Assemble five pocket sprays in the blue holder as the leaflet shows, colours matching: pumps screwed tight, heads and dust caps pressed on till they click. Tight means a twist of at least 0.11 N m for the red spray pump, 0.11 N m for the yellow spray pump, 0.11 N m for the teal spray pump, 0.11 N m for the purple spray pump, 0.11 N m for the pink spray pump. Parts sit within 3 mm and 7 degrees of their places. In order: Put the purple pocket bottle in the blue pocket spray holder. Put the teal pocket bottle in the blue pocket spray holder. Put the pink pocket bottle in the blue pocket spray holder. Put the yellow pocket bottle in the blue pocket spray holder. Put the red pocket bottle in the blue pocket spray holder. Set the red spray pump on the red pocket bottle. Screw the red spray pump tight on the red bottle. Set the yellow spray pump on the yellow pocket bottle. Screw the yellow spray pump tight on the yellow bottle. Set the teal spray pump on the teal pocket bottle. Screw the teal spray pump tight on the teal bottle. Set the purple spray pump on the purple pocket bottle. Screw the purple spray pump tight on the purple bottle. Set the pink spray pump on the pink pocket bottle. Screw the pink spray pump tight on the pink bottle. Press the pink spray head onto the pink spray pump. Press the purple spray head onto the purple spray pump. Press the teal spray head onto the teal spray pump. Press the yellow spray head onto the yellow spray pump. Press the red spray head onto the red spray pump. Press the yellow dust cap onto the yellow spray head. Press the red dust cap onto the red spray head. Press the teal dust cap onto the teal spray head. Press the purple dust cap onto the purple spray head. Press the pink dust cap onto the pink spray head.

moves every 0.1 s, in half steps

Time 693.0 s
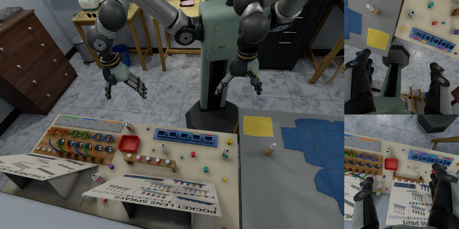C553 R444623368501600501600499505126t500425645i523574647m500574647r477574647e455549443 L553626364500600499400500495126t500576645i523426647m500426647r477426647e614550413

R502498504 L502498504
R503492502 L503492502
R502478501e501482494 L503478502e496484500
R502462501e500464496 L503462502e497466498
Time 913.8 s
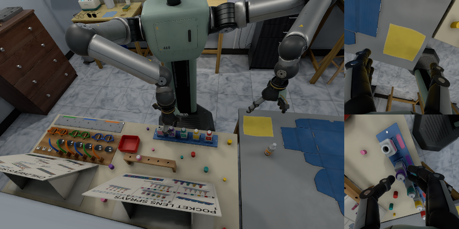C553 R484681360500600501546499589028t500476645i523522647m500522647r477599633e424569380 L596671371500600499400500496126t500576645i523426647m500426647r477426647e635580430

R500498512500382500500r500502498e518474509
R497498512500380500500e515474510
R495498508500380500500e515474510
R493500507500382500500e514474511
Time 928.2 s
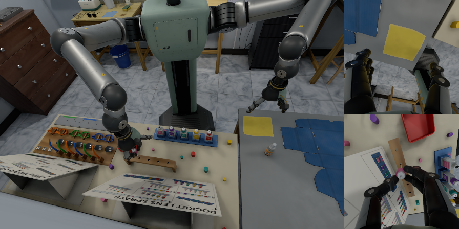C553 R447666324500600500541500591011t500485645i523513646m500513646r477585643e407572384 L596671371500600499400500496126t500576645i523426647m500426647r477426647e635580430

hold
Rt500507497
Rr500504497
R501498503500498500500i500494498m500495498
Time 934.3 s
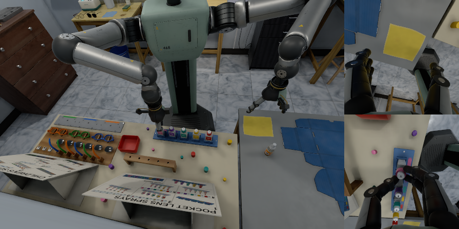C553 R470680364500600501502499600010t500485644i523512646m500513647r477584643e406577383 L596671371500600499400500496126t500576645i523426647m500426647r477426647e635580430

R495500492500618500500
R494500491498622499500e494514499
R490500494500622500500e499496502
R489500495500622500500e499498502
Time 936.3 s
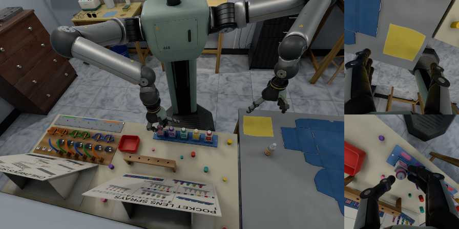C553 R469680362500600501583500556027t500476645i523522647m500521647r477595636e408572384 L596671371500600499400500496126t500576645i523426647m500426647r477426647e635580430

R504498512500382500500r500504496e515480502
R503498511498380499500r500504497e514478504
R500500512498380499500r500507494e511480505
R498498511500380500500e511480505
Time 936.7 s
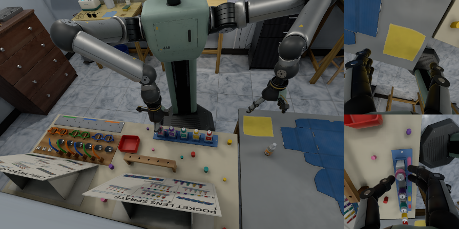C553 R470680364500600500509500600028t500476645i523522647m500522647r477600632e410567385 L596671371500600499400500496126t500576645i523426647m500426647r477426647e635580430

R496498510500378500500r500504496e505490503
R495498508500378500500r500502498e494500501
R493498507500380500500e496496502
R490500508500380500500r500501499e494500501
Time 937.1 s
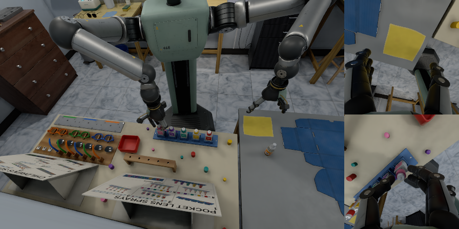C553 R469680365500600501426499568028t500476645i523522647m500522647r477603629e410565386 L595671371500600499400500496126t500576645i523426647m500426647r477426647e635580430

R491500506500382500500e492504502
R491500504500382500500e498496503
R490498501500382500500e503484507
R490498501500380500500t500502500i500498500m500498500e507480507
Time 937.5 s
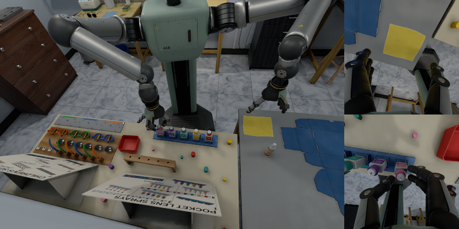C553 R467680366500600501401500486028t500476645i523522647m500522647r477603629e410564387 L596671371500600499400500496126t500576645i523426647m500426647r477426647e635580430

R491498499500378500500t500505500i500495500m500495500e510480506
R492498497500388500500i500495500m500495500e511482505
R494498499500430500500t500505500i500495500m500494500e508490503
Rt500505500i500495500m500494500
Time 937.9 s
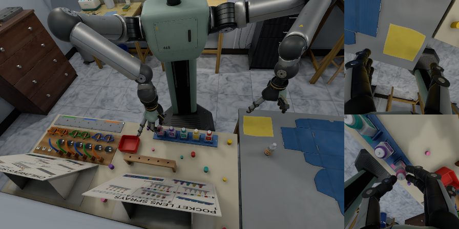C553 R466680365499600501430500429018t500481645i523516647m500516647r477603629e412560388 L596671371500600499400500496126t500576645i523426647m500426647r477426647e635580430

R497500501501496498500t500505500i500495500m500494500
Rt500499500i500495500m500499500
Rt500499500i500494500m500500499
R499498502500510500500i500494500
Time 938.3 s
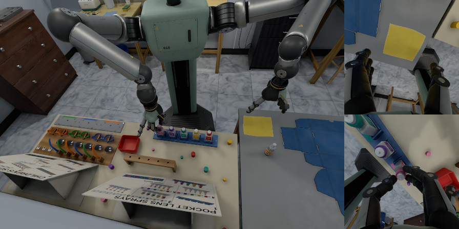C553 R466680365500600501430501429017t500481645i523511647m500515647r477603629e411560388 L595671371500600499400500496126t500576645i523426647m500426647r477426647e635580430

R502498504500550500500i500494499e471546486
R503500507499594502500t500504499i500498499m500496499r500499501e462562481
R503502507500618500500t500508497i500497498m500494498r500496504
R507498504500620500500t500511496i500497498m500492498r500494505
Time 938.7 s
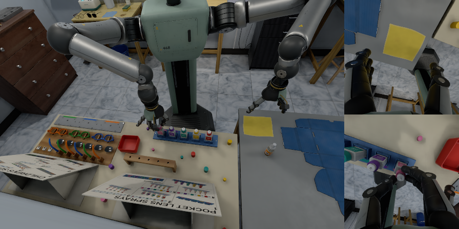C553 R467680366500600501400500490015t500482645i523508646m500515647r477601631e406569386 L595670371500600499400500496126t500576645i523426647m500426647r477426647e635580430

R508498503500620500500i500496498r500494505
R509500501499620502500t500509497m500491497r500494505e504518490
R507500500499620502500t500508497r500494505e505514492
R507500497500622500500r500493505
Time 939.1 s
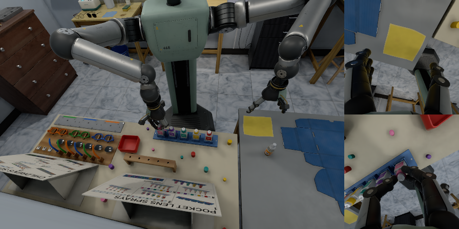C553 R469680366500600501430499572015t500483645i523508646m500515647r477594637e406573384 L596671371500600499400500496126t500576645i523426647m500426647r477426647e635580430

R503498495500620500500
R501498494500620500500e503508495
R501498494500620500500r500496502
R500498496500620500500r500495503e498514496
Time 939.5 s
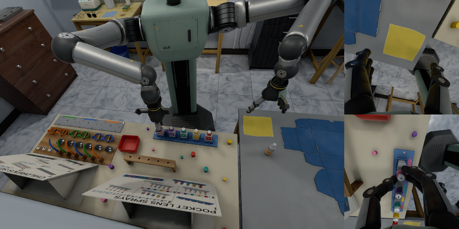C553 R470680364500600501502499600015t500483645i523508646m500515647r477588640e405576383 L595670371500600499400500496126t500576645i523426647m500426647r477426647e635580430

R497500493500618500500
R494500491500622500500r500495503e495518497
R492500495500622500500e494516499
R492500497499620502500e497498501
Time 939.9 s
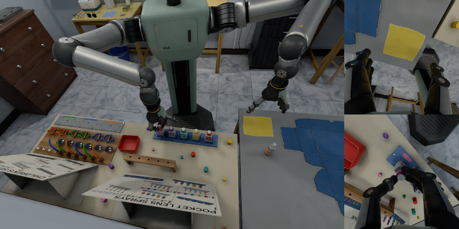C553 R469680362500600501586499552015t500483645i523508646m500515647r477583644e404580383 L596671371500600499400500496126t500576645i523426647m500426647r477426647e635580430

R492498497499618502500e497498501
R491498499500620500500e492504502
R489500503500622500500e489506503
R489500503500620500500e493502503
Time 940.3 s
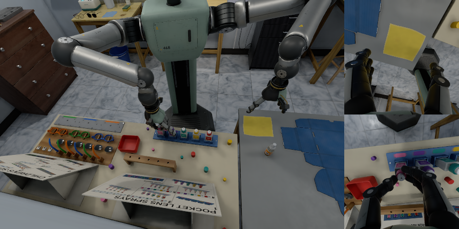C553 R467680362500600501594500466015t500483645i523508646m500515647r477582644e403580383 L596671371500600499400500496126t500576645i523426647m500426647r477426647e635580430

R491498504500620500500e498492503
R491498506500612500500t500506498i500498499m500492497e498494503
R494498506500570500500t500502499i500499499m500497499
R498500503500514500500t500499500i500501500m500501500
